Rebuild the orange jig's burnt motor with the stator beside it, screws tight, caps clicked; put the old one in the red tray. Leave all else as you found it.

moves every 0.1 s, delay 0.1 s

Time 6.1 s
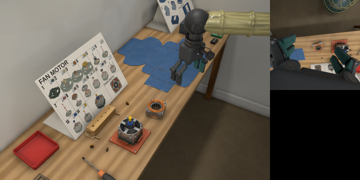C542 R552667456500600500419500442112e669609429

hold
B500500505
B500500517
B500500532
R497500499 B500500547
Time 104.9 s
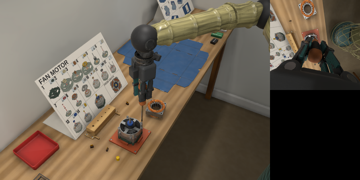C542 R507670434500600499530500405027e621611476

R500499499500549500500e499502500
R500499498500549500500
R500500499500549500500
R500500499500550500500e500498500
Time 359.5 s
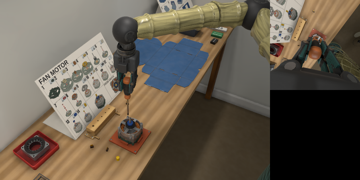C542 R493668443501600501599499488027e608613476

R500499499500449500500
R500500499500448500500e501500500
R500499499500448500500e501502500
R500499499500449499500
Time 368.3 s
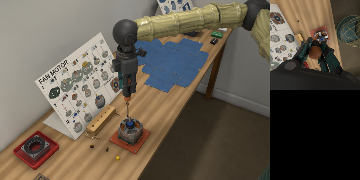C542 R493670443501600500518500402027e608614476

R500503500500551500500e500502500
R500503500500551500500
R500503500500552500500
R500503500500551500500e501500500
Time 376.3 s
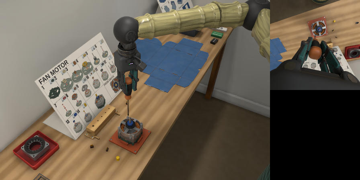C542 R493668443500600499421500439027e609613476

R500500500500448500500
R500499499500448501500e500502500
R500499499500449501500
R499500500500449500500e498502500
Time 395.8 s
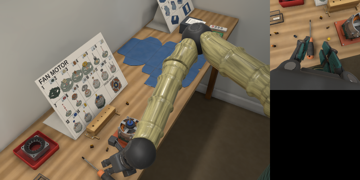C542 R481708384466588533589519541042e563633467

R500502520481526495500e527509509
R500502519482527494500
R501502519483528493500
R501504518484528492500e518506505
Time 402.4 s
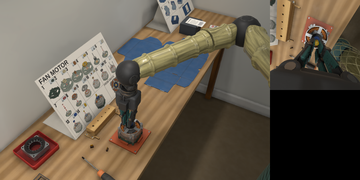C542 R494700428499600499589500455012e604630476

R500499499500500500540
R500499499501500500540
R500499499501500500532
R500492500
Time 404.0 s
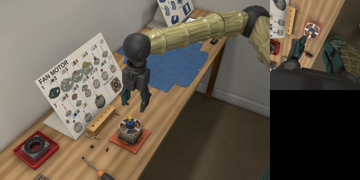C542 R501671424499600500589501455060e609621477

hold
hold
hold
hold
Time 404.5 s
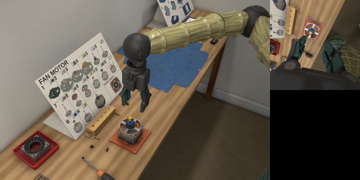C542 R501671424499600500589501455060e609621476

done
